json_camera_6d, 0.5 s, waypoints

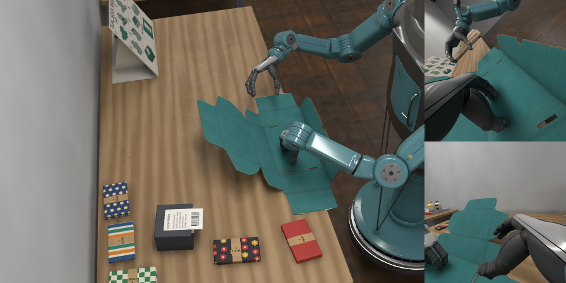R 190 -177 1889, 9 99 -12, -98 6 -21, 72, tips 15 4 124, 21 90 125, 4 90 125. L 265 47 1798, 6 71 71, 23 68 -70, 52, tips 14 -14 125, 20 -81 126, 4 -80 125. Base. Camera 2119, -7 -70 -71
{"right": {"position": [0.190, -0.177, 1.889], "rotation": [0.202, -0.133, -0.970, -0.975, 0.064, -0.212], "gripper": 0.072, "thumb": [0.015, 0.004, 0.124], "index": [0.021, 0.090, 0.125], "middle": [0.004, 0.090, 0.125]}, "left": {"position": [0.265, 0.047, 1.798], "rotation": [0.972, -0.203, 0.118, 0.226, 0.679, -0.698], "gripper": 0.052, "thumb": [0.014, -0.014, 0.125], "index": [0.020, -0.081, 0.126], "middle": [0.004, -0.080, 0.125]}, "base": [0.000, 0.000, 0.000]}

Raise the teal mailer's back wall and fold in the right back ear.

{"right": {"position": [0.107, -0.166, 1.957], "rotation": [0.162, -0.150, -0.975, -0.983, 0.063, -0.173], "gripper": 0.072, "thumb": [0.015, 0.004, 0.124], "index": [0.021, 0.090, 0.125], "middle": [0.004, 0.090, 0.125]}, "left": {"position": [0.268, 0.057, 1.805], "rotation": [0.969, -0.216, 0.120, 0.236, 0.675, -0.699], "gripper": 0.051, "thumb": [0.021, -0.015, 0.125], "index": [0.020, -0.080, 0.126], "middle": [0.004, -0.080, 0.125]}, "base": [0.000, 0.000, 0.000]}
